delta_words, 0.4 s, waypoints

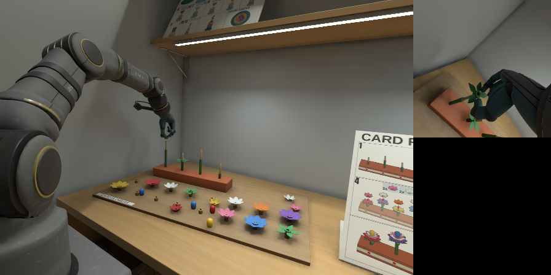R -148 146 846, 6 100 -4, 42 2 91, 10, tips 14 22 91, 15 54 92, 6 37 57. Base. Camera 314, 1 16 99, 100 -5 0

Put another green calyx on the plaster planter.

R down 40 near 1 tipaway 0 close 3t500502499i500497499m500500501 B500500500
